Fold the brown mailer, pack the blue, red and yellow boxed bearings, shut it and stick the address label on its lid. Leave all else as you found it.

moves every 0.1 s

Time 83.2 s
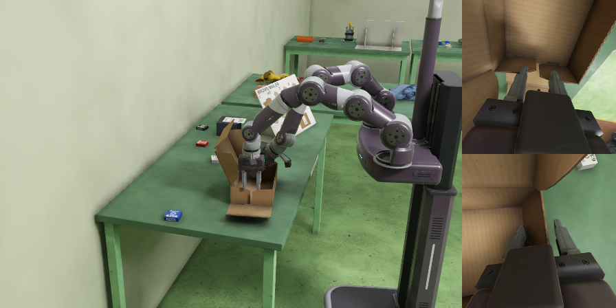C522 R520726768443574536513465593056e582622752 L519720706503600500599497486043e569619691

R503498517
R502500511
hold
hold
hold
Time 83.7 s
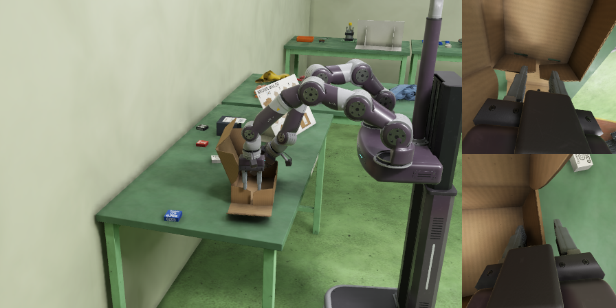C522 R520726770442574536513465593055e583622755 L519720706504600500599496486043e568619691

hold
hold
hold
hold
hold
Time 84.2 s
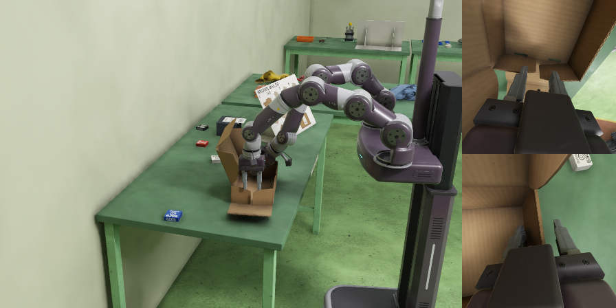C522 R520726771442574536513465593055e583622755 L519720706504600500599496486043e568619691

hold
hold
hold
R500503504497501500500
R500506505493501500500
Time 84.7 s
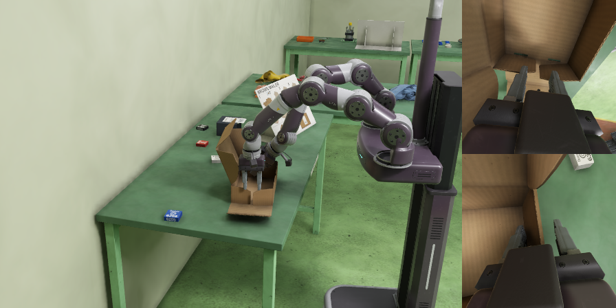C522 R520727771442575533513468594055e583622756 L519720706504600500599496486043e568619691

R501506505497500500500
R501505505503500500500
R501505505506500499500
R501506506508500499500
R501507507508501498500
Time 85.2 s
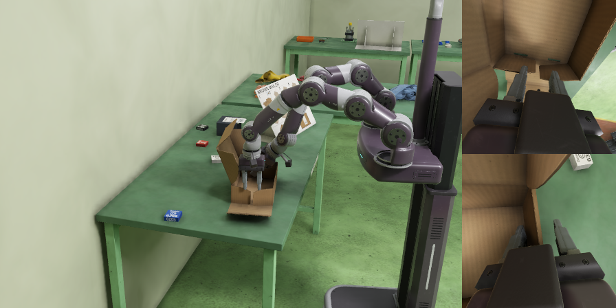C522 R520728772443573537512463592055e583624756 L519720706504600500599496486043e568619691

R501508507508501498500
R501508507508500499500
R501508507508500499500
hold
hold
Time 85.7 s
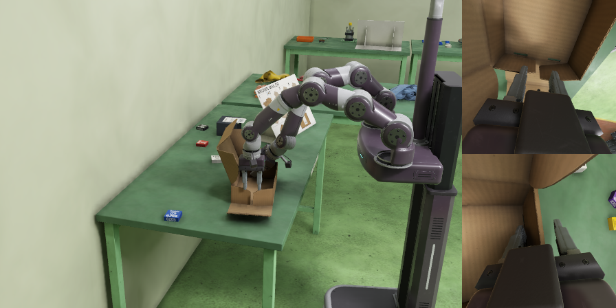C522 R520728773444571543511455589055e581625753 L519720706504600500599496486044e568619691

hold
hold
R501511506501501501500 L505511500
R500513505499501501500 L505511502
R500514503498501501500 L505511503
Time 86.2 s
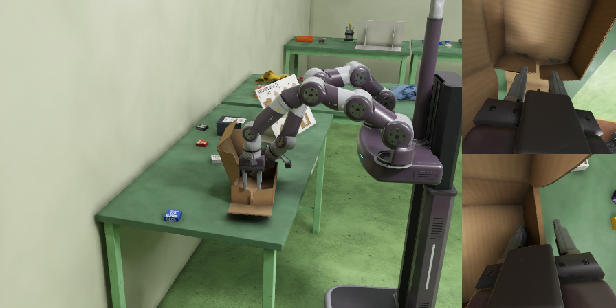C522 R520729773444572542512457590054e581626754 L519720706503600500599497486042e568619691

R500513502497501501500 L505510504
R499512501497500502500 L505510505
R499510502499500502500 L505511505
R499505502 L505511503
R499500502
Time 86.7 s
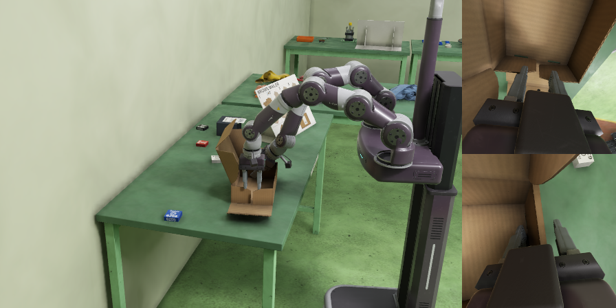C522 R520729772445574539512461591054e581625755 L520720707503600499599497486042e569619692

R499499502
hold
R499501502500500502500
hold
hold
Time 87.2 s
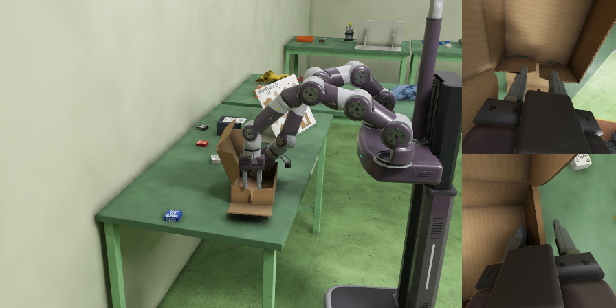C522 R520729772443572539513461591054e582625754 L520720707503600499599497486042e569619692

R502500499495503494500
R505498495490505488500
R508494491487504488500
R510491491485503489500
R510490491485503490500
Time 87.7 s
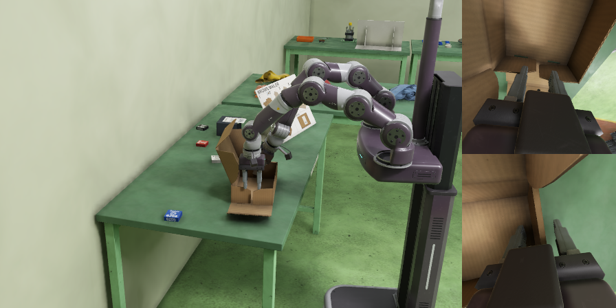C522 R524726769461588526513477596054e581617757 L519720707503600499599497486042e569619692

R508491491485503491500
R505494494490502494500
hold
hold
hold
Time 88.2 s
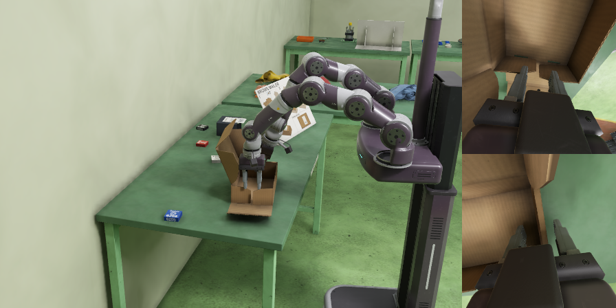C522 R526724767468593517514487598054e579611760 L520720708503600499599497486042e569619692

R499499502496500498500
R498499503492501496500
R498499504491501495500
R498499504492500496494 L505510501
R499499502494500498500 L506510504
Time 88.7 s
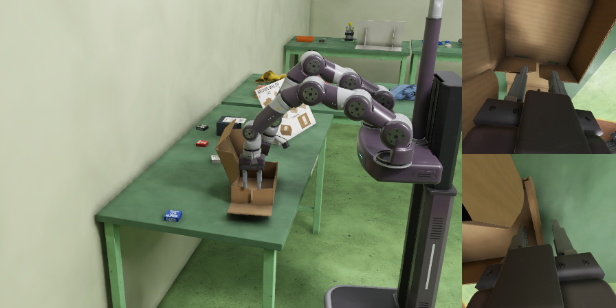C522 R526724768475597505514499599048e578611765 L520720708503600499599497486042e569619692

R500500500497500499494 L506509508
L507508510
R500500500500500500494 L507507509
L506501505
R501499500500500500494 L507495501
